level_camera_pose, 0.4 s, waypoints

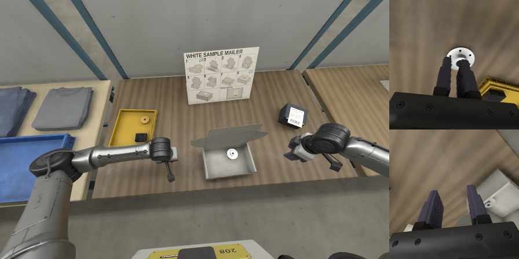R 419 552 138, 1 100 0, -61 0 -79, 40. L -124 640 127, 0 100 0, -99 0 -13, 13. Base. Head -4 66. Camera 734, 0 91 41, 100 0 0
R605638285501600500439500421040 L469660282500600500401500487013 B500500500 E500500

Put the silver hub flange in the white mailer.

L463666284500600500401500488054
